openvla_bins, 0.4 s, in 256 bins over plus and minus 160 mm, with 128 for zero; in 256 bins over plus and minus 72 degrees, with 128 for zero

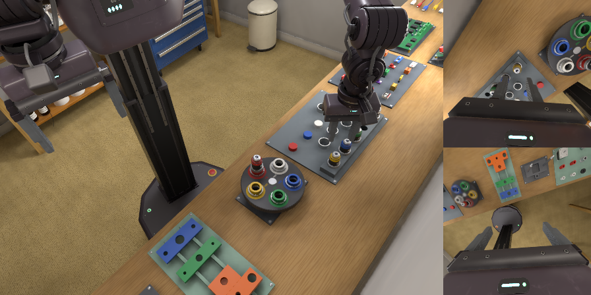R -216 -34 482, 10 64 76, -83 48 -29, 110. L 297 -29 760, 10 64 76, -99 2 11, 38. Base. Camera 1581, -10 -64 -76

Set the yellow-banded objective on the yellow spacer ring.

128 128 128 128 128 128 255 131 147 151 122 90 83 88 128 128 128
